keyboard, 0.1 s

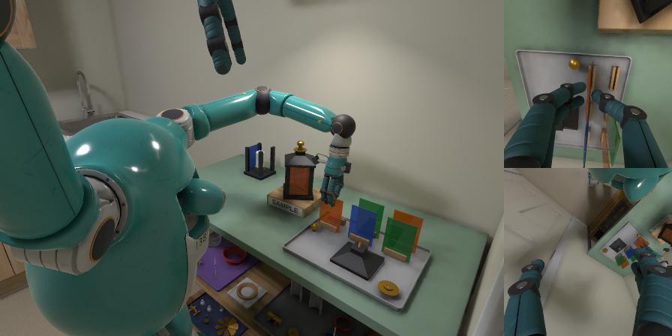R -32 10 406, 25 97 0, 2 0 100, 126, tips 0 -75 146, 12 74 147, -12 74 147. L 252 444 811, -5 100 -5, 67 7 74, 8, tips 0 14 146, 12 -11 147, -12 -13 147. Base. Camera 561, 0 38 92, 100 0 0

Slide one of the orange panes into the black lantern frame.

L> x8 thumb 0 -1 0 index 0 2 0 middle 0 2 0
